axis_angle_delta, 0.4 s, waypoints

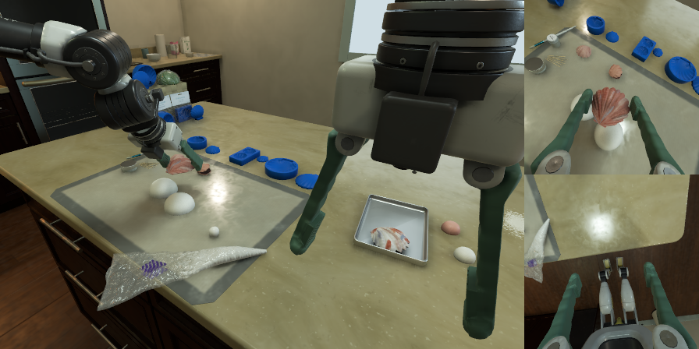R 432 -35 1155, 0 0 -100, 0 -100 0, 124. L 658 489 1012, 59 25 -77, 40 -92 0, 76. Camera 238 -50 1340, 72 49 -49, 56 -83 0

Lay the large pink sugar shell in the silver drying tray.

right position: 0.0 0.0 0.0
left position: 5.9 -13.7 0.0; rotation: 0.02 0.01 -1.00 13.2; gripper: 7.4
